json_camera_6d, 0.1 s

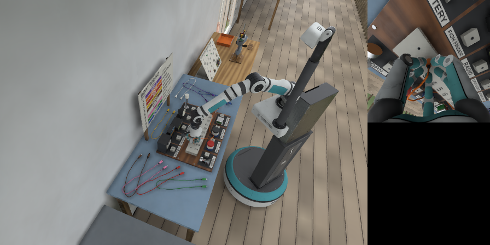R 70 124 1634, -4 66 75, 36 -69 62, 25, tips 0 -21 146, 20 -7 146, 12 16 146, -12 17 146, -19 -6 146. Base. Camera 2196, 4 -65 -76
{"arm": {"position": [0.070, 0.124, 1.634], "rotation": [-0.932, -0.299, 0.207, 0.361, -0.693, 0.624], "gripper": 0.025, "thumb": [0.000, -0.021, 0.146], "index": [0.020, -0.007, 0.146], "middle": [0.012, 0.016, 0.146], "ring": [-0.012, 0.017, 0.146], "little": [-0.019, -0.006, 0.146]}, "base": [0.000, 0.000, 0.000]}

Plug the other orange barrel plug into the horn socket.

{"arm": {"position": [0.070, 0.122, 1.631], "rotation": [-0.932, -0.299, 0.206, 0.361, -0.693, 0.625], "gripper": 0.028, "thumb": [0.000, -0.022, 0.146], "index": [0.021, -0.007, 0.146], "middle": [0.013, 0.018, 0.147], "ring": [-0.013, 0.018, 0.146], "little": [-0.020, -0.006, 0.146]}, "base": [0.000, 0.000, 0.000]}
